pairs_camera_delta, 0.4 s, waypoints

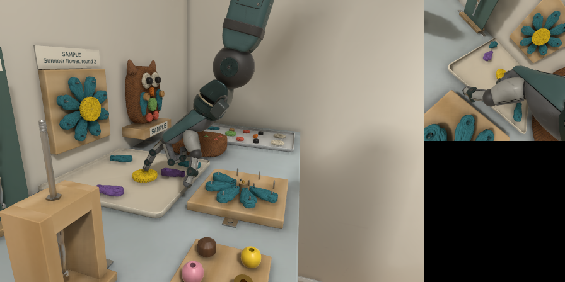R -56 70 551, 8 96 25, -95 0 30, 58, tips 68 20 113, 21 42 63, 4 144 111. Base. Camera 259, 3 -96 -29

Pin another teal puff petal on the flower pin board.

position x=+0 y=-6 z=-2 rotation rx=+0.0 ry=+0.0 rz=-0.2 grip=+1 thumb thumb_x=+0 thumb_y=+0 thumb_z=+0 index index_x=+0 index_y=-1 index_z=+1 middle middle_x=+1 middle_y=+0 middle_z=+0
